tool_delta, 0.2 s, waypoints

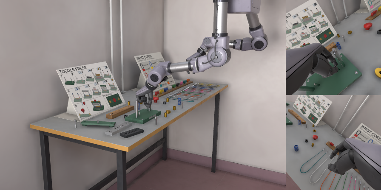R 324 315 2018, -4 99 -13, -97 0 26, 7, tips 15 31 124, 22 62 126, 5 43 74, -11 40 66, -27 37 59. L 22 438 1614, 11 98 13, 76 0 -65, 0, tips 15 -37 124, 21 -54 125, 5 -44 69, -12 -41 61, -27 -38 55. Base. Camera 496, 0 23 97, 100 0 0

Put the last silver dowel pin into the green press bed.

R500500500500500500499t500500500i499499500m500500500r500500499l500500499 L499500501t500497499i499503499m500500500r500500500l500500500
